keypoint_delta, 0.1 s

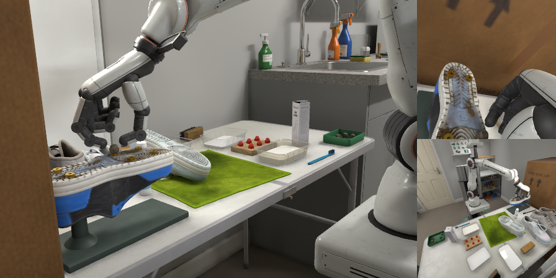R -193 209 776, -2 100 -2, -96 -2 -29, 9, tips 24 45 154, 25 88 156, 9 62 105, -14 58 91, -31 56 82. Base. Camera 1072, -1 24 97, 100 3 0

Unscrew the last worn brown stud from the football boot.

R501499499495500498502500510t500500500i500500500m500500500r500500501l500500502 B500500500
